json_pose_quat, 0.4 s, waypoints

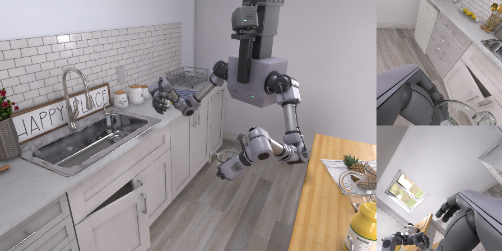R 505 -134 1207, -27 95 -13, 96 28 0, 60, tips 15 9 124, 24 84 125, 5 84 125, -14 85 122, -36 85 109. L 518 262 1021, -23 -77 -60, -92 -2 38, 0, tips 15 -33 124, 20 -46 124, 5 -49 123, -11 -50 122, -28 -48 109. Base. Camera 1236 950 1668, -56 -72 -41, -79 62 0
{"right": {"position": [0.505, -0.134, 1.207], "rotation": [0.527, -0.454, -0.600, -0.395], "gripper": 0.060, "thumb": [0.015, 0.009, 0.124], "index": [0.024, 0.084, 0.125], "middle": [0.005, 0.084, 0.125], "ring": [-0.014, 0.085, 0.122], "little": [-0.036, 0.085, 0.109]}, "left": {"position": [0.518, 0.262, 1.021], "rotation": [0.415, 0.693, -0.565, 0.170], "gripper": 0.000, "thumb": [0.015, -0.033, 0.124], "index": [0.020, -0.046, 0.124], "middle": [0.005, -0.049, 0.123], "ring": [-0.011, -0.050, 0.122], "little": [-0.028, -0.048, 0.109]}, "base": [0.000, 0.000, 0.000]}

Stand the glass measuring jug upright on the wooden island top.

{"right": {"position": [0.506, -0.135, 1.207], "rotation": [0.526, -0.455, -0.600, -0.396], "little": [-0.036, 0.084, 0.109]}, "left": {"position": [0.519, 0.261, 1.022], "rotation": [0.419, 0.694, -0.562, 0.165], "thumb": [0.023, -0.058, 0.114], "index": [0.019, -0.036, 0.120], "middle": [0.005, -0.035, 0.113], "ring": [-0.010, -0.041, 0.117], "little": [-0.029, -0.049, 0.109]}, "base": [-0.114, -0.046, 0.258]}
